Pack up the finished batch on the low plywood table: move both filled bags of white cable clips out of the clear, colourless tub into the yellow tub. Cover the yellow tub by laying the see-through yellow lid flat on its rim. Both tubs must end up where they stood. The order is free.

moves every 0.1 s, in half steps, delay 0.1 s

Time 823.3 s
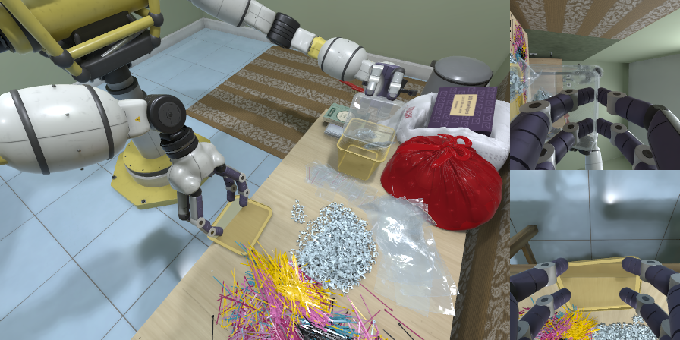C550 R464662348527594479559501581089t530443734i529558735m471556735r471443735e352542299 L580610405460466415518406529000t529511733i529490733m471490733r471510733e523617549

hold
hold
hold
hold
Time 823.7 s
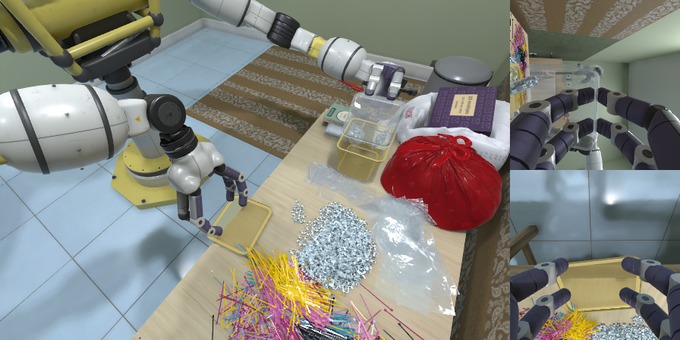C550 R464662348527594479559501581088t530443734i529557735m471556735r471443735e352542299 L580610405460466415518406529000t529511733i529490733m471490733r471510733e523617549

hold
L501498502
hold
hold
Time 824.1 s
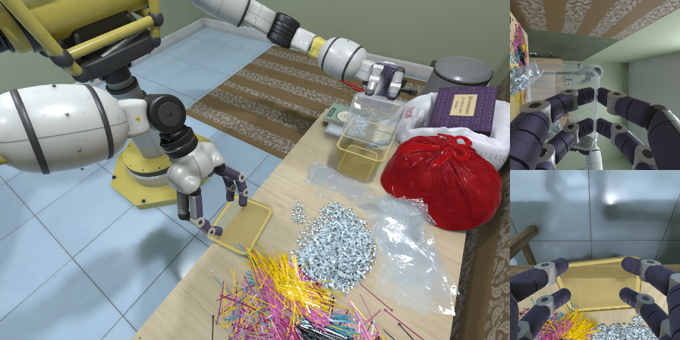C550 R464662348527594479559501581088t530443734i529557735m471556735r471443735e352542299 L580609405460466415518406529000t529511733i529490733m471490733r471510733e523616549

hold
hold
hold
hold
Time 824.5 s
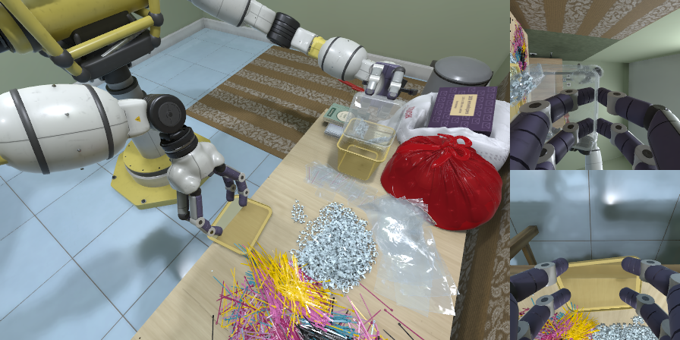C550 R464662348527594479559501581088t530443734i529557735m471556735r471443735e352542299 L580609405460466415518406529000t529511733i529490733m471490733r471510733e523616549

hold
hold
hold
hold
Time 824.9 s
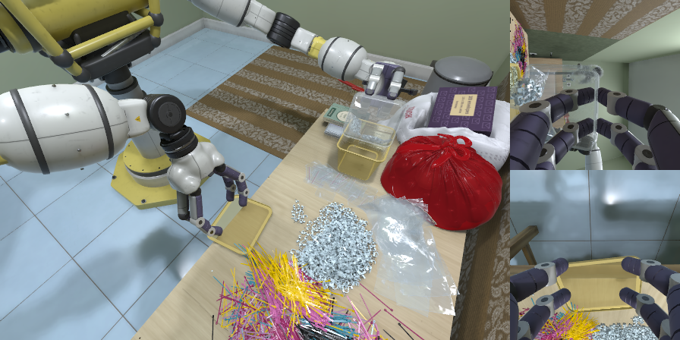C550 R464662348527594479559501581088t530443734i529557735m471556735r471443735e352542299 L580609405460466415518406529000t529511733i529490733m471490733r471510733e523616549

hold
hold
hold
hold
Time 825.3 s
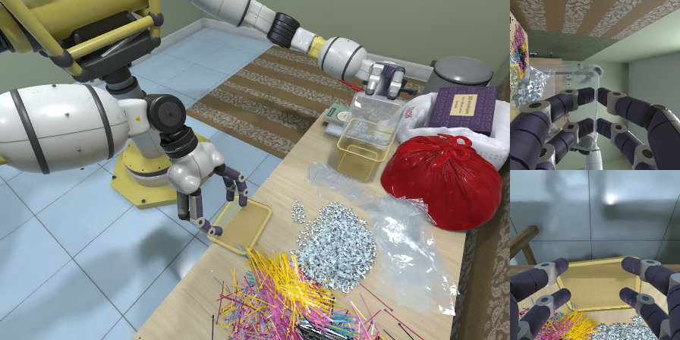C550 R464662348527594479559501581088t530443734i529557735m471556735r471443735e352542299 L580609405460466415518406529000t529511733i529490733m471490733r471510733e523616549

hold
hold
hold
hold
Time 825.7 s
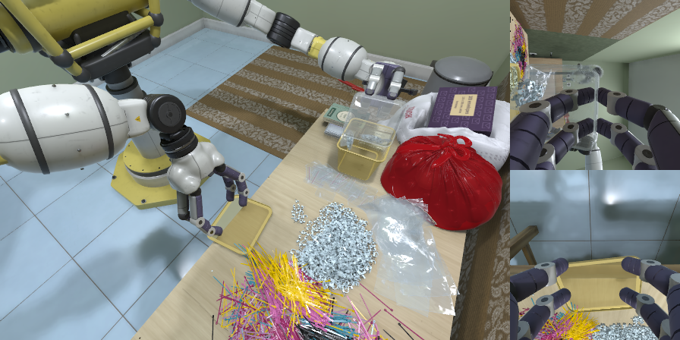C550 R464662348527594479559501581088t530443734i529557735m471556735r471443735e352542299 L580609405460466415518406529000t529511733i529490733m471490733r471510733e523616549

hold
hold
hold
hold
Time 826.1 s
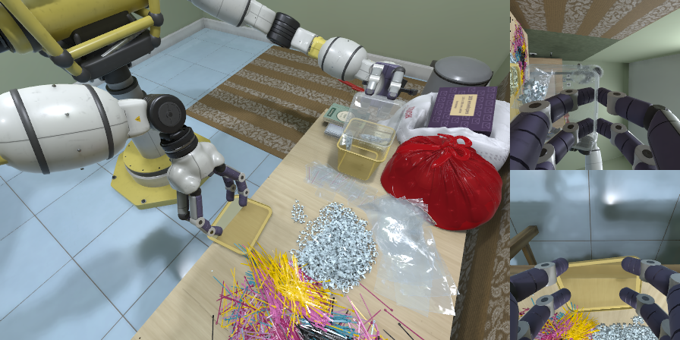C550 R464662348527594479559501581088t530443734i529557735m471556735r471443735e352542299 L580609405460466415518406529000t529511733i529490733m471490733r471510733e523616549

hold
hold
hold
hold
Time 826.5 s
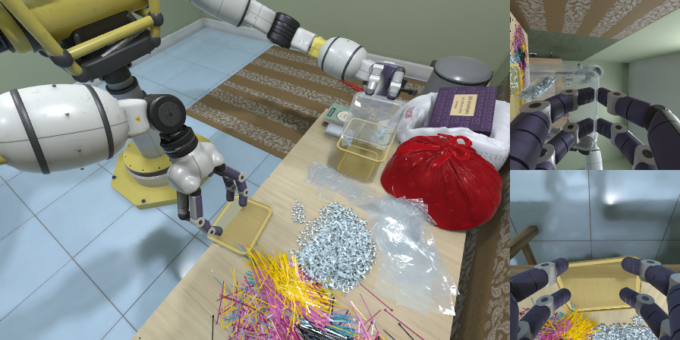C550 R464662348527594479559501581088t530443734i529557735m471556735r471443735e352542299 L580609405460466415518406529000t529511733i529490733m471490733r471510733e523616549

hold
hold
hold
hold
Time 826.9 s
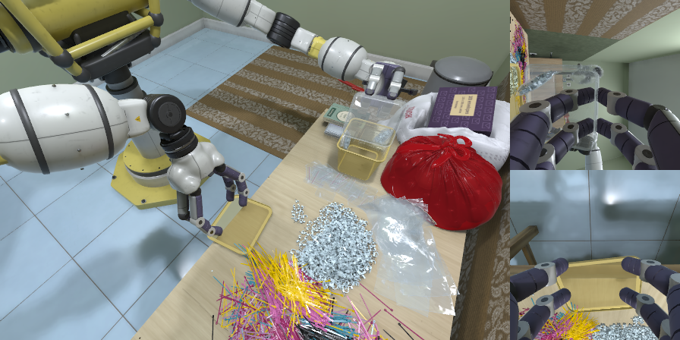C550 R464662348527594479559501581088t530443734i529557735m471556735r471443735e352542299 L580609405460466415518406529000t529511733i529490733m471490733r471510733e523616549

hold
hold
hold
hold
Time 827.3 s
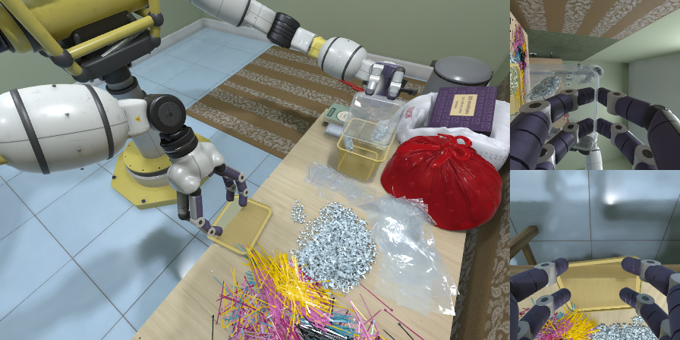C550 R464662348527594479559501581088t530443734i529557735m471556735r471443735e352542299 L580609405460466415518406529000t529511733i529490733m471490733r471510733e523616549

hold
hold
hold
hold
